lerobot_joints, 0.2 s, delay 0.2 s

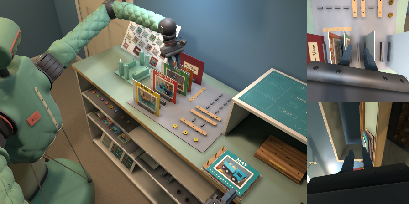R joints 101 41 -123 81 -119 -31 118, 1023 -178 866, 58 81 0, 13 -9 -99, 22. L joints 129 69 -114 112 -74 75 -4, 722 388 1013, 29 -23 -93, -71 -71 -5, 31. Torso joints 461. Base. Camera 822 -704 1758, -14 73 -67, 98 20 1
{"right_j1.pos": 100.6, "right_j2.pos": 41.3, "right_j3.pos": -123.1, "right_j4.pos": 80.6, "right_j5.pos": -118.8, "right_j6.pos": -31.4, "right_j7.pos": 118.1, "right_grip.pos": 20, "left_j1.pos": 129.1, "left_j2.pos": 68.9, "left_j3.pos": -114.0, "left_j4.pos": 112.2, "left_j5.pos": -74.4, "left_j6.pos": 74.7, "left_j7.pos": -3.9, "left_grip.pos": 28, "t1.pos": 461.1, "forward.pos": 0.0, "left.pos": 0.0, "turn_left.pos": 0.0}

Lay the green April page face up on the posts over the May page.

{"right_j1.pos": 100.6, "right_j2.pos": 41.2, "right_j3.pos": -123.2, "right_j4.pos": 80.4, "right_j5.pos": -118.8, "right_j6.pos": -31.5, "right_j7.pos": 118.3, "right_grip.pos": 20, "left_j1.pos": 132.3, "left_j2.pos": 77.6, "left_j3.pos": -114.4, "left_j4.pos": 115.6, "left_j5.pos": -77.8, "left_j6.pos": 76.7, "left_j7.pos": 5.5, "left_grip.pos": 28, "t1.pos": 460.8, "forward.pos": 0.0, "left.pos": 0.0, "turn_left.pos": 0.0}
